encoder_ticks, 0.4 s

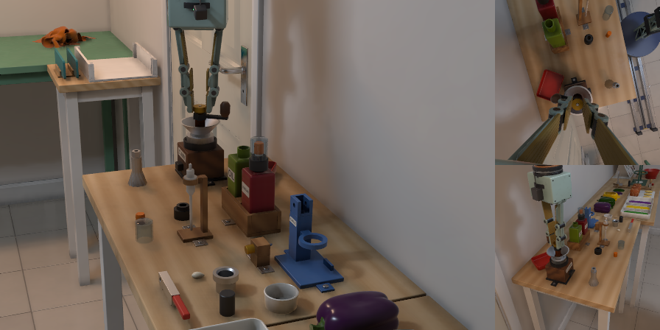R joints -25 42 89 0 49 137, 804 358 173, 0 0 -100, -93 38 0, 27. Torso joints 160. Camera 334 -1184 629, 33 88 -35, 94 -35 1
1766,2528,3062,2047,2601,3609,27,160

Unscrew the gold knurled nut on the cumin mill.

1766,2529,3062,2048,2601,3364,0,160
